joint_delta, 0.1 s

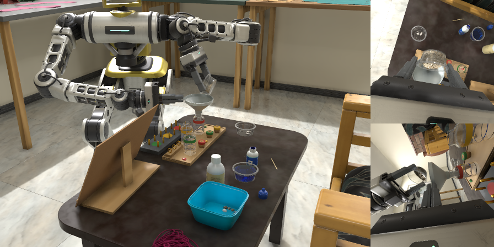R joints 57 6 -90 87 2 12 146, 349 253 140, -3 100 3, -2 3 -100, 0. L joints 88 70 -77 131 75 -116 -54, 355 343 194, 15 43 -89, 95 -32 0, 72. Torso joints 32. Base. Camera 1608 360 586, -92 -7 -39, -7 100 -1

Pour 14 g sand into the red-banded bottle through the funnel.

R500500500500500500500499 L499500501499501500499495 B500500500
